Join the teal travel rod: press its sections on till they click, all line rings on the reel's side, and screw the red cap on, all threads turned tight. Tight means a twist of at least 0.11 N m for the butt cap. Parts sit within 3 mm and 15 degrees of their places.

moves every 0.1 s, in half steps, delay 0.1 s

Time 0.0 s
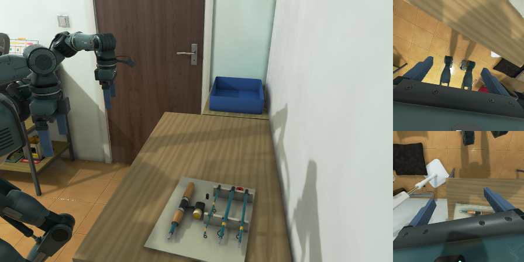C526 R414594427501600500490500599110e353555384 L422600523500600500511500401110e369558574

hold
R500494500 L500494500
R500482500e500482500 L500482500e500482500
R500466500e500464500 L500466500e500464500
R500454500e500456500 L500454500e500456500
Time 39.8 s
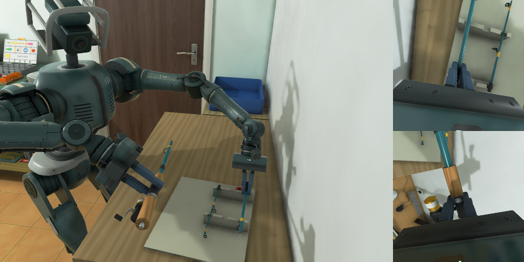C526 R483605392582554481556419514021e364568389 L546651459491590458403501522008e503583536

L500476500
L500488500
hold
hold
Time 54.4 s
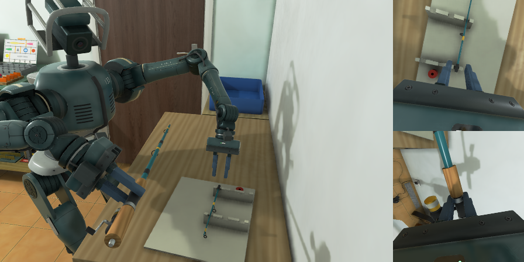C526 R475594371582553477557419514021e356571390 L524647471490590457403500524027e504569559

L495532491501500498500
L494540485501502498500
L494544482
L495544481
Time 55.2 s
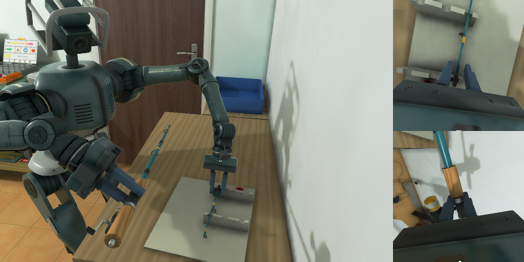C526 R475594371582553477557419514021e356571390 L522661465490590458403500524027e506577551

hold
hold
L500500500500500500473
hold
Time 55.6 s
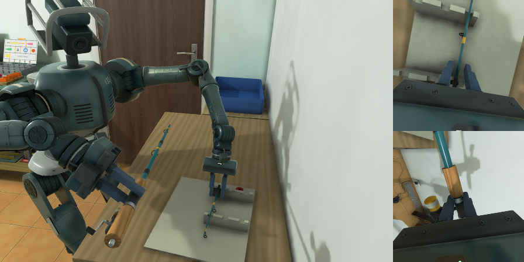C526 R475594371582553477557419514021e356571390 L522662465490590458403500524027e506578550

hold
hold
hold
hold
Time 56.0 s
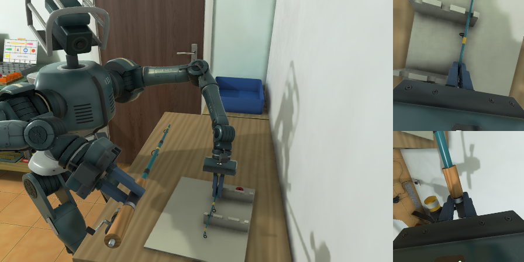C526 R475594371582553477557419514021e356571390 L522662465490590458403500524005e506578550

L500498500
L500490500
L500482500
L500468500
L500456500
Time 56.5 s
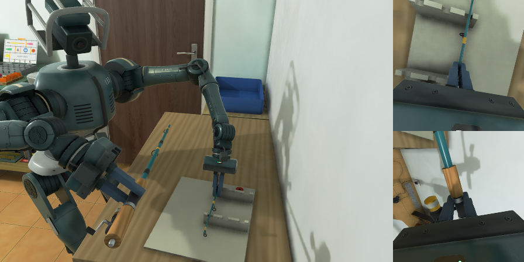C526 R475594371582553477557419514021e356571390 L522660465490590458403500524005e505575551

L502450501
L499452502
L500464500
L500476500
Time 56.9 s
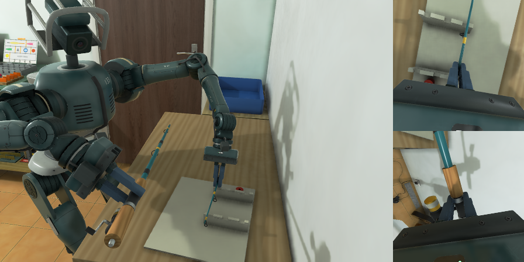C526 R475594371582553477557419514021e356571390 L522649465490590458403500524005e504570553

L502490501
hold
L500500500
hold
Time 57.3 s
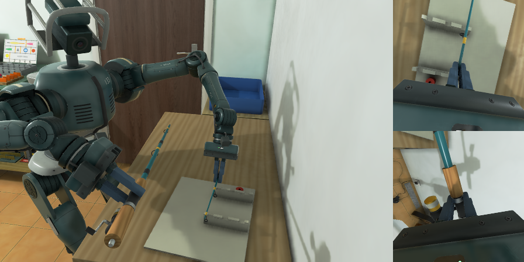C526 R475594371582553477557419514021e356571390 L522647465490590458403500525005e504569553

L499500502
L501500508500506500500
L504500518500514500500
L505500532500526500500
L505500545502538501500
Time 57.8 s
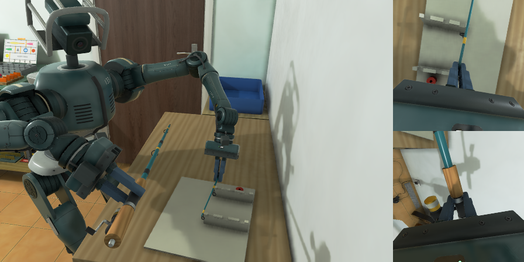C526 R475594371582553477557419514021e356571390 L523647469485590459406501535005e505571557

L508498560502550501500
L513498574502560501500
L514498585502568501500
L513498590500572500500
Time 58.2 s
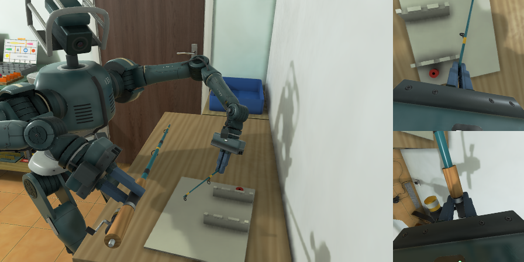C526 R475594371582553477557419514021e356571390 L525647485469590470430500571005e506577563

L512494591500574500500
L511494593502574501500
L511492593502576501500
L509490591500576500500
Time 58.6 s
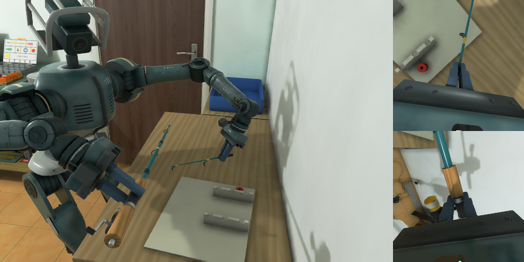C526 R475594371582553477557419514021e356571390 L528645507457590494486500599005e506579567

R502500504 L504488585498574499500
R505502507502500501500 L500486581497574498500e495480526
R511504509 L498484577494574498500e493480535
R513504510 L491482572493572499500
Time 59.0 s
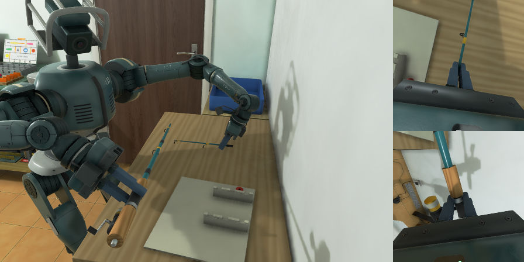C526 R477595372581554478557419513021e357570389 L528642525461591514541504591005e505576574

R516506515499500502500 L484480566490572500500
R518506516 L477478558488574503500
R518506516 L469476552486572504500
R519508518500500500500 L460474545488572506500
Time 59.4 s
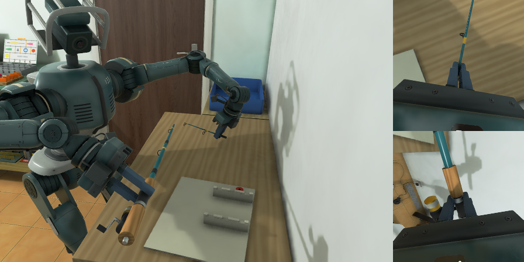C526 R481596375581554477558420514021e361569389 L523638536469592523578511561005e502574587

R519506518500500503500 L447470537489570507500
R518506516 L438468530488566509500e475490551
R514506514 L433466521490556510500
R513506513 L430466514491548511500
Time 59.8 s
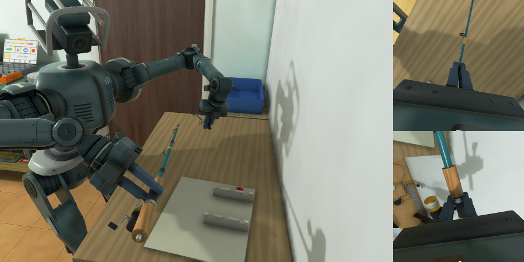C526 R485598379580556478559420513021e365567389 L510631543478593528597518515005e497573597

R511502509 L435472508493536509500
R507500508 L445476505495524506500
R503500505 L458482502496512505500
L470488499498504503500
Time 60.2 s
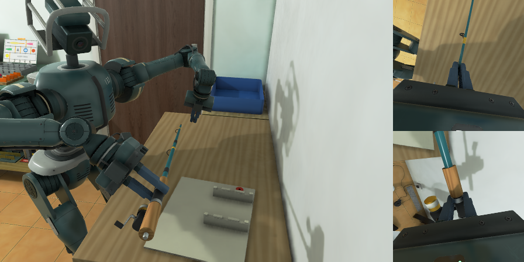C526 R487599380580555478559420513021e367567389 L498626544480594528597523494005e494573602

R502500501
L497498500500500503500
R500498500 L500500500
hold
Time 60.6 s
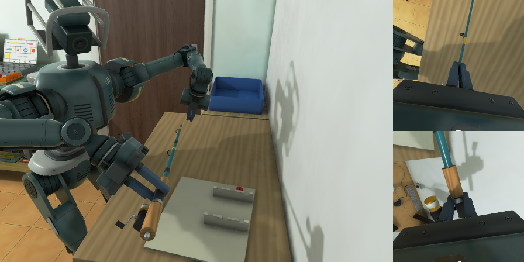C526 R487599380580555478559420513021e368567389 L496625544478593528597525494005e494573602

hold
hold
L496504505
L491506508
L486512512
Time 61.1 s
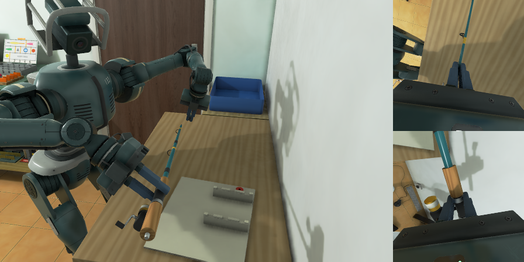C526 R487599380580555478559420513021e367567389 L495626545478593528597525494005e493573603

L480516512
L477518510
L475518503
L477518497
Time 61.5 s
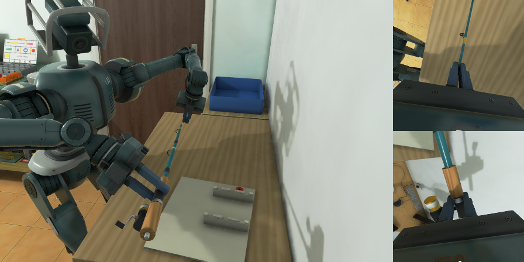C526 R487599380580555478559420513021e367567389 L491630547478593528597524494005e492575605

L478518495
L484514495
L490508497
hold
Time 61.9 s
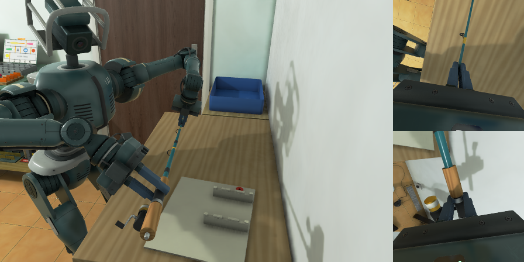C526 R487599380580555478559420513021e367567389 L487633546478593528597525494005e493576605

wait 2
L501498498
L502498497
L502496497
L501494496e501490496
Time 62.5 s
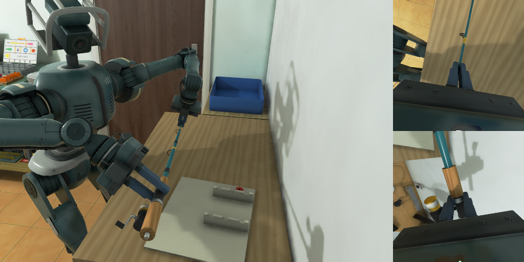C526 R487599380580555478559420513021e367567389 L487632545478593528597525494005e493576604

L502492494
L502492494
L504492495
L504492495
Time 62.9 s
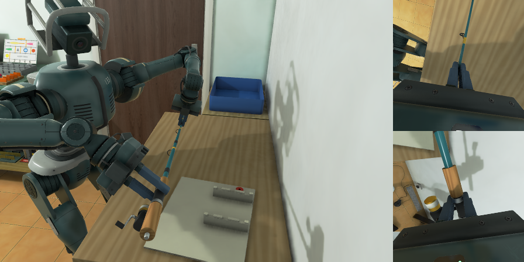C526 R487599380580555478559420513021e367567389 L488631544478593528597525494005e494574603

L502494494
L502494494
L502494494
R499498502499500502500 L501498493
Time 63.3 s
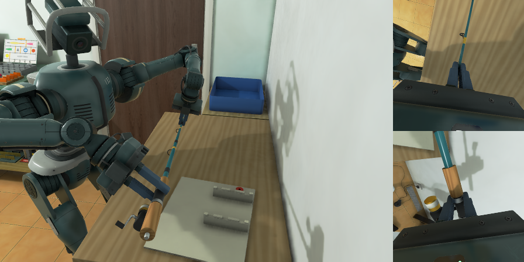C526 R487599380580555478559420513021e367567389 L489629543478593528597524494005e494573602

L497502490
R500498500 L497504490
L497502490498500499500
L497500490
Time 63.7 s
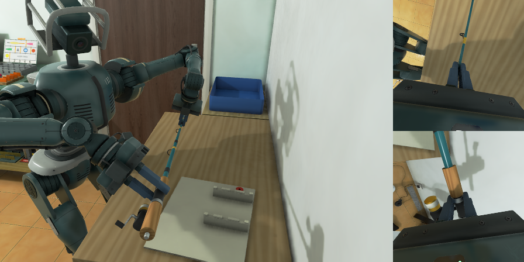C526 R487599380580556478559421513021e368567389 L488630541478593528597524494005e495572600

L499500492
L499498492
L499498492
L500498490
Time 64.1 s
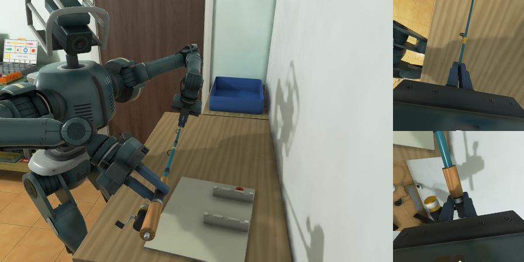C526 R487599380580556477559421513021e368567389 L488630539479594528597524494005e496572598

L501498488
R499498502 L500500500500500500500
hold
hold
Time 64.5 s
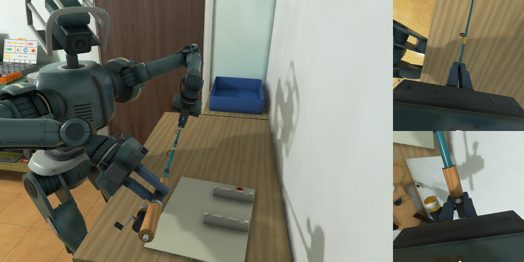C526 R487599379580556477559421513021e367567389 L488630539478593529597524494005e496572597

L500498500
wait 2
R501500506 L501498496
R500500510 L500498490
R500502516 L500498484497500500500
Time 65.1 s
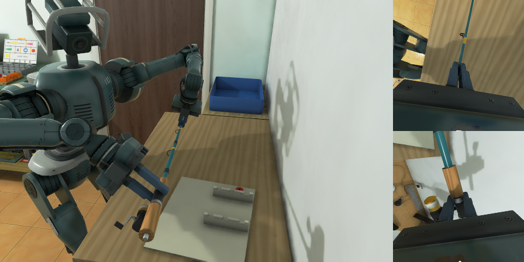C526 R487599379580556477559421513021e367567389 L488630539479593529597524494005e497572597

R501502524 L499494482
R502502530 L500492477
R504504534 L500492472
R505506539 L501492470
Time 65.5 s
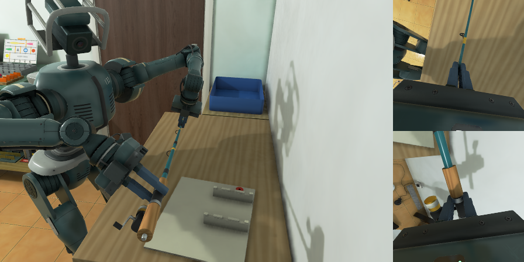C526 R486599379579556475560421513021e367567389 L488630538478593530597525494005e497572596

R505506545 L501490470
hold
hold
R507504539 L502490478
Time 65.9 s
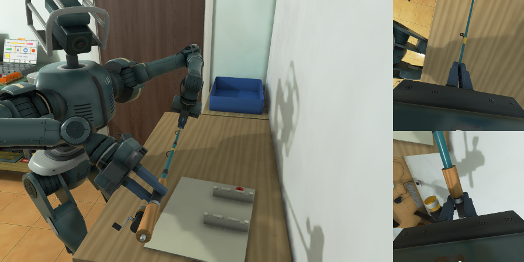C526 R486599378579555473560421513021e367567389 L488630537478593530597525494005e497572595

R508504532 L501492486
R507502523 L502492491
R503500515 L502494497
R502500514 L502496497
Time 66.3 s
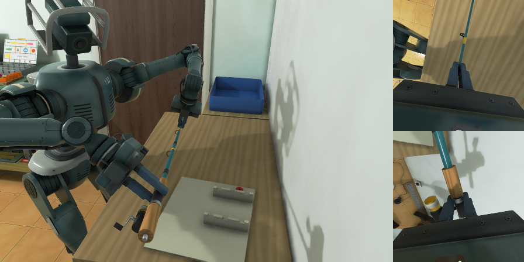C526 R486599379579555474560421513021e368567389 L488630538478593529597525493005e497572597

hold
L501498496
hold
L501498496500498500540
L501498496500498500540
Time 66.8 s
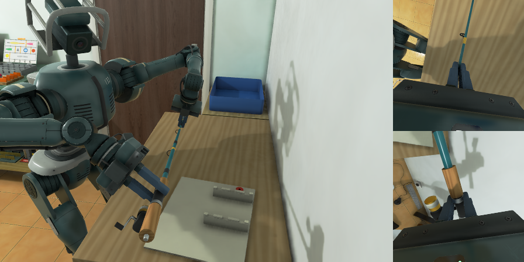C526 R487599379579555475559421513021e368567389 L488629538478593528597525493005e497572597

L501498496498498499540
hold
hold
L500500497500500500500
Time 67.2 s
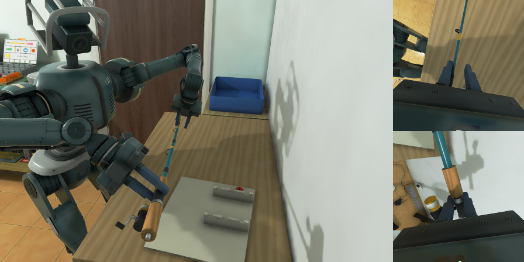C526 R487599380580556477559421513021e367567389 L488629538478594528597524494037e496572597

hold
hold
L500498497
L501492496
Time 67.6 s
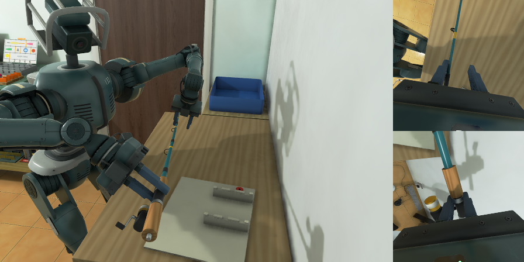C526 R487599380580556477559421514021e367567389 L488629538478593528597524494046e497572597

L505482494
L506468489
L507454485
R501500508 L508438483
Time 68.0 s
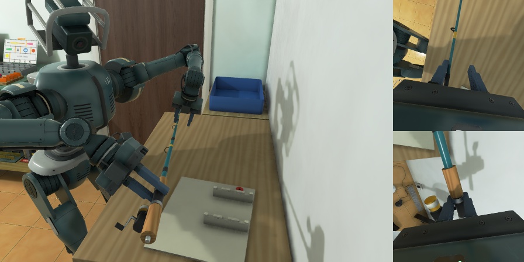C526 R486599379580556477559420511021e367567389 L489624537479593529597524493046e497570596

L508424481e496466486
R502502517496500502500 L506420479490496500500e490464497
R505502519495500503500 L503424480480496499500
R508500522498504506500 L505432481470496499500
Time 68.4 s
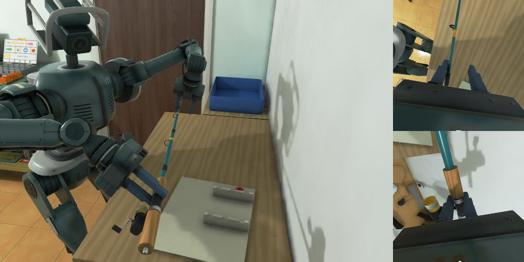C526 R487599380578557475560421510022e369566389 L490608535479595523597523492046e494564596

R504498495502518507500 L508450493468498502500
R506500489507528508500 L509468495460498502500
R506500489511532509500 L515480491457498499500
R506496492518532509500 L520492488460500499500
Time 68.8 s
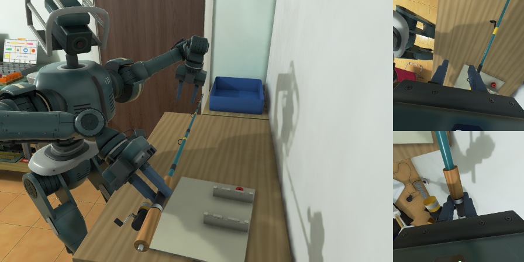C526 R488599378567564463566425491021e375563391 L493600533479597492597520486046e490568605

R508492493525528510500e540474514 L525500484463500499500
R508488499533522510500 L530506481467500500500
R509478507537516511500 L534512476470500502500
R509472517543508511500 L540518473473500502500
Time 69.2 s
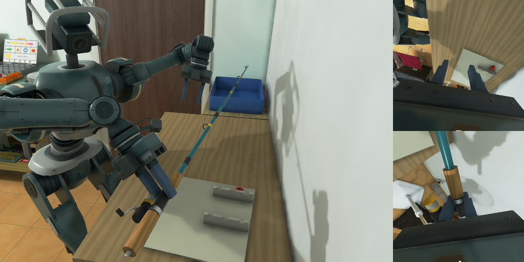C526 R490597378557576469568435465021e383558393 L499601528478593471597517482046e488574611

R509464527547502509500 L545524469474500500500
R507460539549496508500 L547530466476500499500
R507460549551492510500 L550534463477498497500
R507462556551490507500 L552538460478498498500
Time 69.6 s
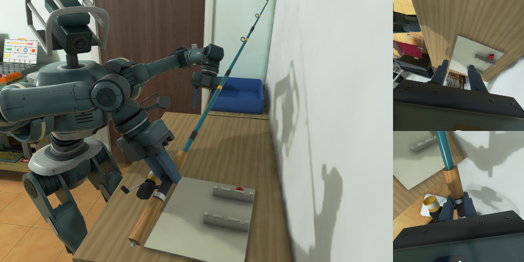C526 R492588387551586506573461444021e391558395 L511608520479585452597512479046e488578611

R506464563550488504500 L553540458479500501500e515504481
R503464574552486502500 L555544457479500501500
R501464580550486498500 L555546457478500498500
R499464588549488493500e500518490 L554550454481500498500
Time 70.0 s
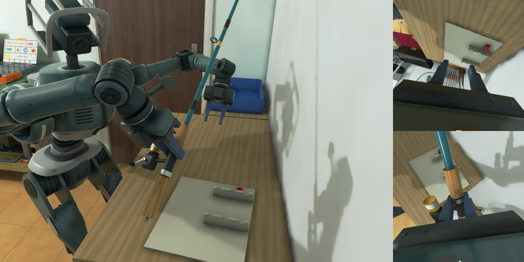C526 R493582402548579539578481441021e396561396 L522616511478578441597510477046e493580606

R496466592550490488500e484520485 L552552454481500498500
R493466596551492484500 L550556453480500499500
R490466599549494480500 L549558454482500501500
R488464603547496479500 L543556455483498499500
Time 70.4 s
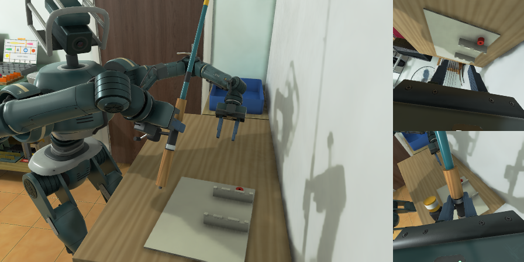C526 R492574423553552567581493441021e391568392 L533628501478568430597506476046e498585597

R483464602547498476500 L540558455483498499500
R476466598548500474500 L536558457483500499500
R472468593548500474500 L532560459483500499500
R469468585547498476500 L525558461483500499500
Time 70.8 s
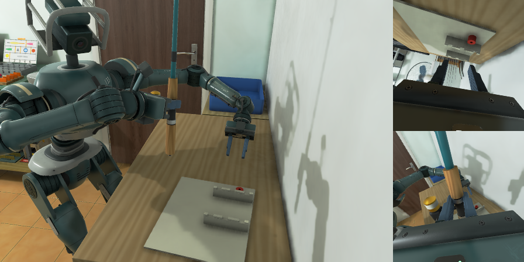C526 R487566446559510580580500440021e384579388 L542643490478558421597503475046e503595588

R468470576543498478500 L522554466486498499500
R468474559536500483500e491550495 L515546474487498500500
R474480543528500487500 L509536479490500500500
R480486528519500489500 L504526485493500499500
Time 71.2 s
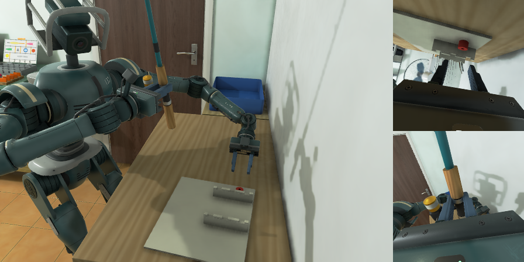C526 R482561457559484579580505441021e383591387 L545651485479551417597501476046e504604580

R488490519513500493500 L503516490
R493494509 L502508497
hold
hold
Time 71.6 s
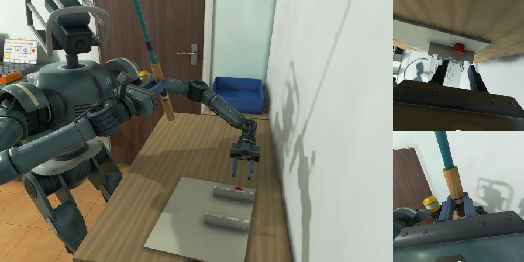C526 R480560459559477578581505441021e383594387 L546654484479549416597500476046e504606578

hold
hold
L487500507
L474500517
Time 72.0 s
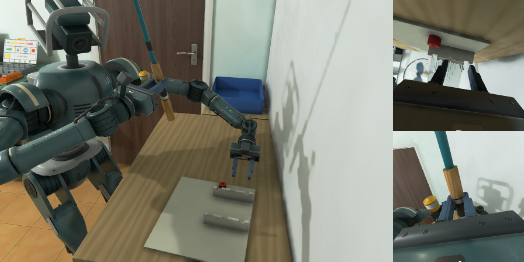C526 R480560459559478578581505441021e383594387 L545654484479550416597500476046e503605580

L460500527
L451500533e484488556
L454500530e486488547
L465500521500502500500e490490533
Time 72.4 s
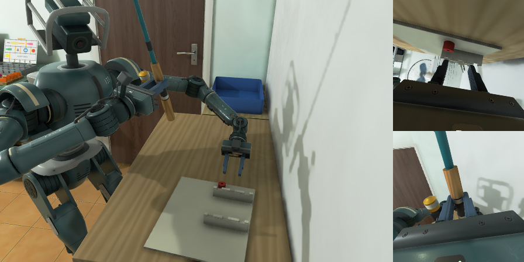C526 R480560459559478578581505441021e383594387 L535654491479550416597500476046e500603591

L483500509
hold
L500500500
hold
hold
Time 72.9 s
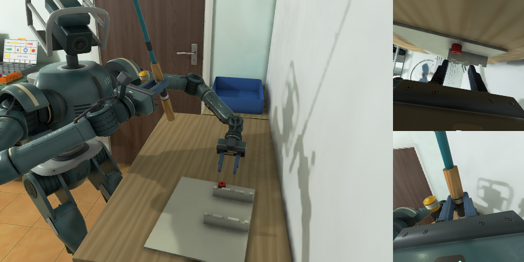C526 R480560459559478578581505441021e383594387 L533654492479550416597500475046e500603593

L493500499
L485504496
L483516486
L480526477
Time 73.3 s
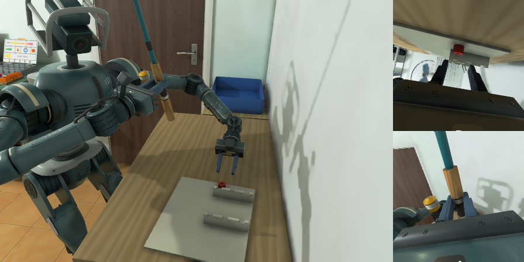C526 R480560459559478578581505441021e383594387 L531656491479550416597500475046e500603593

L484534469
L489536469
L492534471
L495526478
